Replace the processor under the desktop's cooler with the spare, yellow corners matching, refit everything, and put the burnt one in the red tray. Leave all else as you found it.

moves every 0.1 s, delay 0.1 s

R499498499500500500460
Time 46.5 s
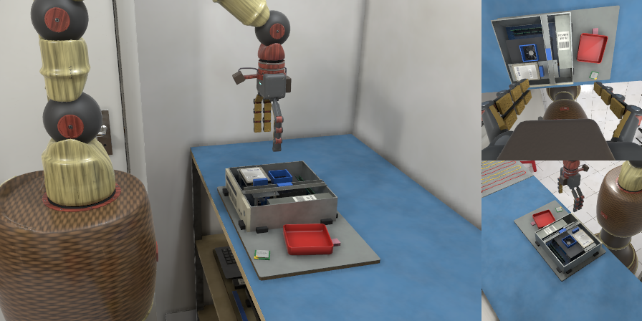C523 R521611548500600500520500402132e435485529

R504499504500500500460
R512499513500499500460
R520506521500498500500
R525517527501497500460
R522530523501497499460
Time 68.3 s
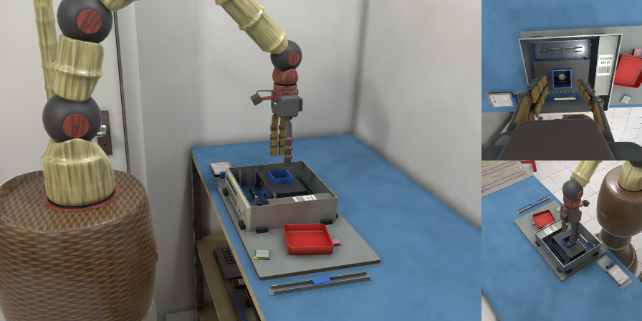C523 R532635580501600500524500403068e457498546

R497513498
R497503498
hold
hold
R500499499
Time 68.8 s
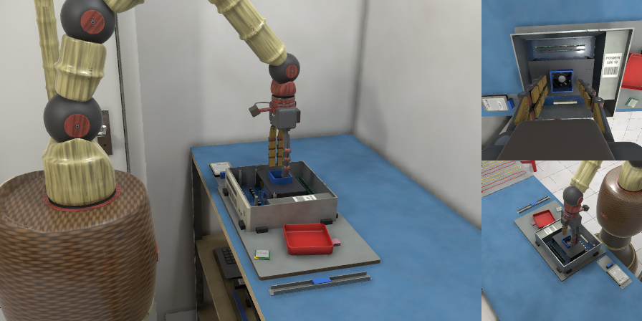C523 R531641580501600500524500403068e460501547

R499502499500499501500
R499507498
R499511498500500500482
R499511499
R499509499
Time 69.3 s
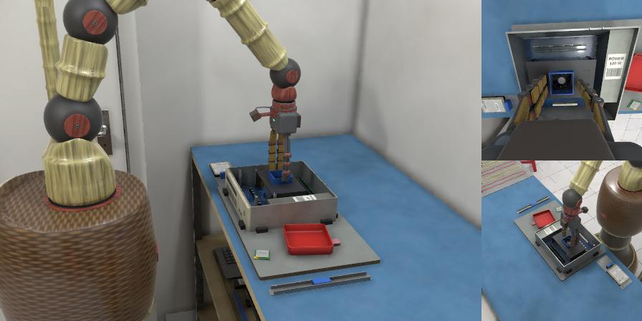C523 R531645580500600500525500403068e462503548

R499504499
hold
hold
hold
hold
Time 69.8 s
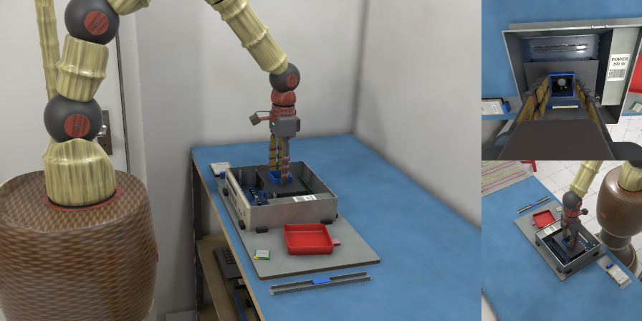C523 R531647580500600500525500403054e463504548

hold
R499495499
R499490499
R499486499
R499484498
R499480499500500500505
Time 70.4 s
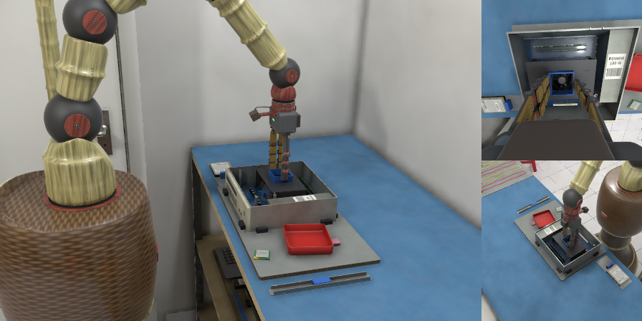C523 R531644580500600500525500403055e462502548

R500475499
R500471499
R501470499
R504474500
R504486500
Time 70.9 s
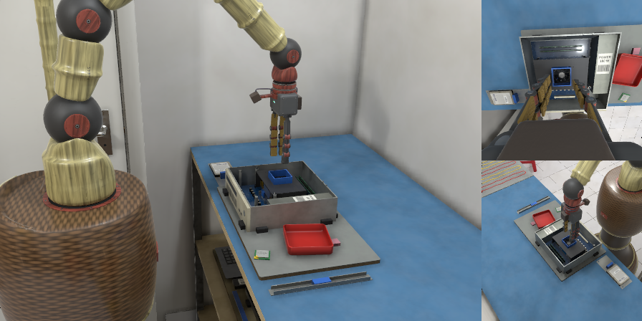C523 R532630580500600500525500403050e456497545

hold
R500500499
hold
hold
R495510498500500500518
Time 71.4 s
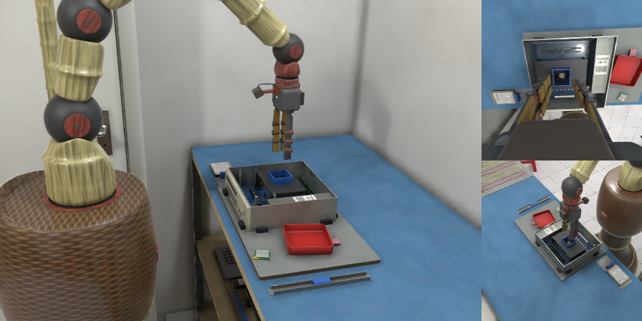C523 R533628580500600500525500403050e455497545

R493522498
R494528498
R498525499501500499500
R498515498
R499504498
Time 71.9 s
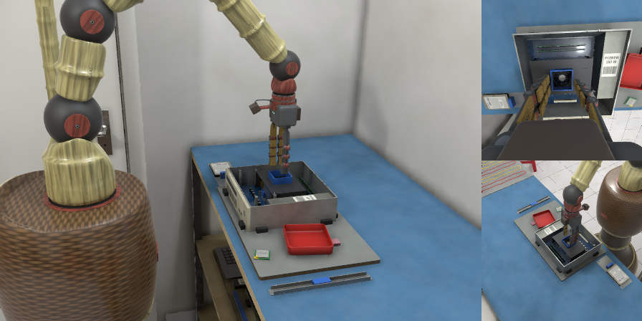C523 R531641580500600500525500403058e459500547

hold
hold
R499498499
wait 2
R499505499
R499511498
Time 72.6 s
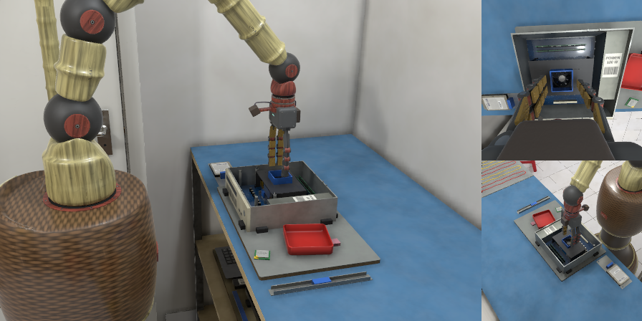C523 R531641580500600501525500403068e460501547

R499512498
R500508499499500500482
R499506499
R498504499
hold
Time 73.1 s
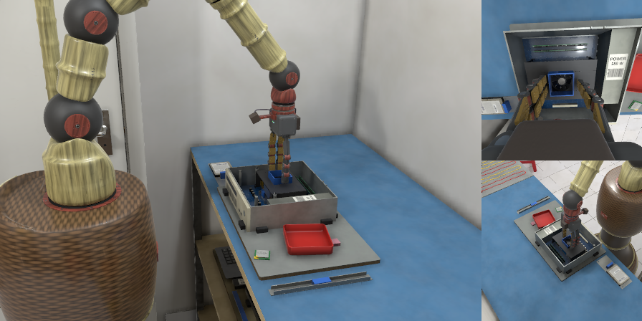C523 R531647580500600499525499403068e463503548

hold
hold
hold
hold
hold
